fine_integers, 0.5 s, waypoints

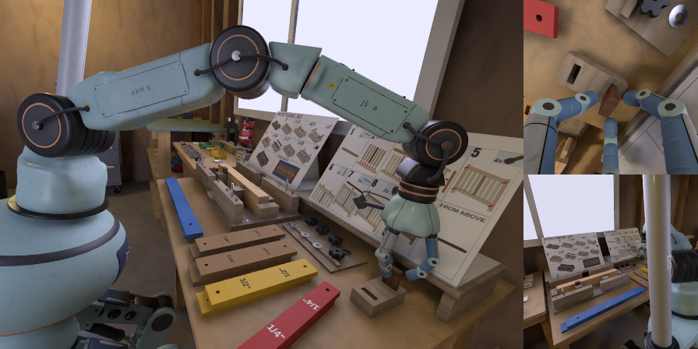R 527 -384 55, 0 0 -100, 100 2 0, 37, tips 0 -26 146, 23 13 146, -23 13 146. Base. Camera 88 -610 340, 45 85 -28, 89 -45 8
52682,-38371,5473,-22022,-22387,-25,3652,0,-2636,14640,2261,1343,14639,-2264,1304,14643,0,0,0

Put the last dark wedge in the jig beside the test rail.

52708,-38383,5460,-22026,-22389,32,2709,0,-2136,14640,1861,1043,14639,-1864,1104,14643,-5,3,1
